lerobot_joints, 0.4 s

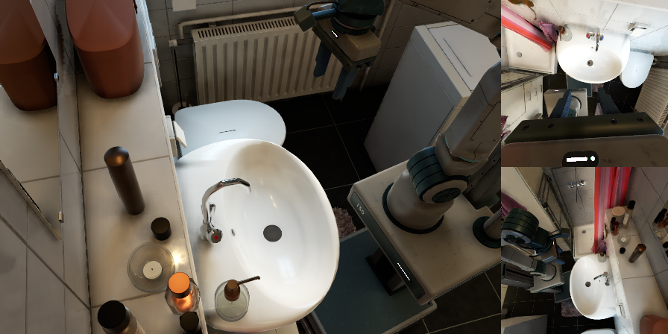R joints 17 -8 -8 79 2 105 -26, 350 -134 1475, 9 2 -100, 3 -100 -1, 50. Torso joints 615. Camera 741 287 2040, -27 -47 -84, -90 44 4
{"j1.pos": 17.1, "j2.pos": -8.1, "j3.pos": -8.0, "j4.pos": 78.8, "j5.pos": 2.0, "j6.pos": 104.9, "j7.pos": -26.2, "grip.pos": 46, "t1.pos": 615.0}

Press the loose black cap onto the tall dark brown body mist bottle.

{"j1.pos": 16.2, "j2.pos": -4.4, "j3.pos": -9.1, "j4.pos": 85.5, "j5.pos": 10.3, "j6.pos": 84.2, "j7.pos": -30.8, "grip.pos": 46, "t1.pos": 615.0}
